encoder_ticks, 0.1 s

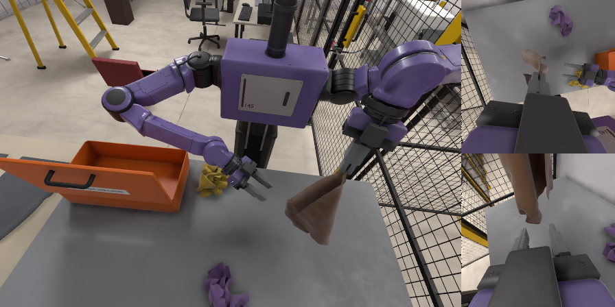R joints 78 55 80 133 -135 -21 40, 403 29 1053, 31 85 -43, 94 -35 0, 43. L joints 153 53 60 116 -31 -96 65, 440 175 1281, 32 -12 -94, -35 -94 0, 3. Torso joints 836. Base. Camera 748 -62 1657, -62 -5 -78, -14 99 4
2939,2674,2954,3562,512,1805,2506,43,3793,2650,2733,3373,1697,954,2790,3,836,0,0,2048

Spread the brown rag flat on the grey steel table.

2939,2674,2954,3562,512,1805,2506,43,3793,2651,2733,3373,1697,954,2789,6,836,0,0,2048
